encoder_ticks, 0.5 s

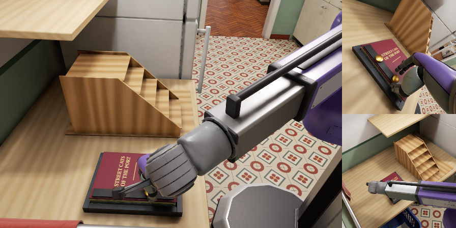R joints -59 80 157 -35 -93 111, 457 464 68, 0 0 -100, 65 -76 0, 32, tips 15 24 122, 24 71 123, 6 71 123, -8 31 77, -18 32 68. Torso joints 699. Base. Camera 288 774 576, 29 -73 -62, -92 -40 4
1377,2959,157,1653,988,3309,32,15,24,122,24,71,123,6,71,123,-8,31,77,-18,32,68,699,0,0,2048

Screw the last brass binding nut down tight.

1429,2934,51,1711,1455,2663,32,15,25,122,24,71,123,6,71,123,-9,31,78,-18,32,70,699,0,0,2048
